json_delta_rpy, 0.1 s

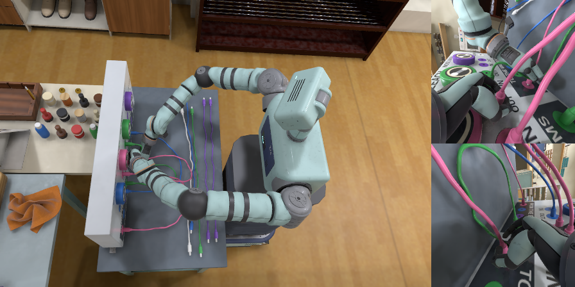R 577 -84 47, 57 0 -82, 0 100 0, 12, tips 14 22 90, 14 57 91, 5 37 62. L 601 -34 154, 57 0 -82, 0 100 0, 0, tips 17 -34 91, 16 -41 91, 5 -38 52. Base. Camera 414 456 1382, -13 -42 -90, -99 4 12

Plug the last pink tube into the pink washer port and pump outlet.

{"right": {"grip": 0.12, "thumb": {"thumb_x": 0.1, "thumb_y": 2.3, "thumb_z": -0.5}, "index": {"index_x": 0.1, "index_y": -2.8, "index_z": 0.0}}}
